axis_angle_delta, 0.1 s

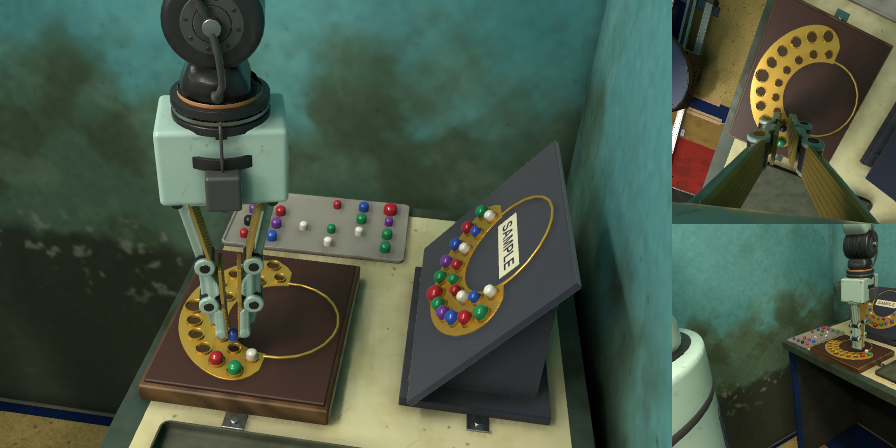R 738 181 74, 0 1 -100, 97 26 0, 10. Camera 933 -467 639, -11 83 -55, 99 15 3

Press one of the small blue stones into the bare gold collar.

position: 0.0 0.2 0.0; rotation: -0.98 -0.18 -0.02 0.4; gripper: 0.0
